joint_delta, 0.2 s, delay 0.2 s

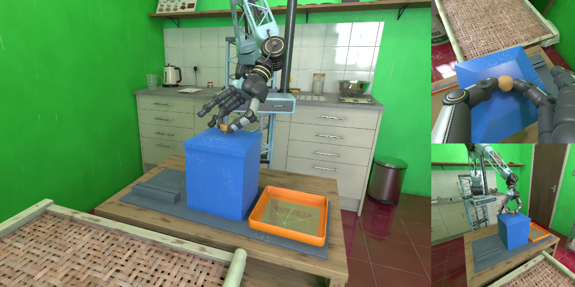R joints 21 29 34 115 -86 47 -156, 771 -69 269, 49 -48 -73, -66 -75 6, 23, tips 0 -19 174, 30 95 176, 0 27 177, -30 95 177. Torso joints 503. Camera 1532 -19 470, -94 -11 -33, -12 99 0

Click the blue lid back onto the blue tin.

R505494502500515493485501t500499500i500500500m500500501r500500500 T499
